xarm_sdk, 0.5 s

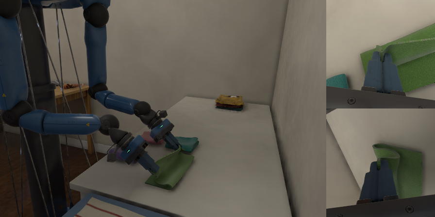R 538 -59 860, 77 11 -63, -64 1 -77, 3. L 548 132 865, 80 -6 -60, -37 -84 -40, 5. Base. Camera 866 -692 1287, -41 87 -28, 90 43 2
right.set_servo_cartesian([538.4, -58.7, 860.3, -129.4, 4.6, -85.5])
right.set_gripper_position(28)
left.set_servo_cartesian([547.5, 131.5, 864.6, -146.1, -43.5, -48.7])
left.set_gripper_position(46)
base.move(0.0, 0.0, 0.0)

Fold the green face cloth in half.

right.set_servo_cartesian([527.4, -53.5, 843.0, -128.7, 4.6, -85.5])
right.set_gripper_position(2)
left.set_servo_cartesian([537.7, 137.1, 851.0, -144.9, -43.7, -49.5])
left.set_gripper_position(0)
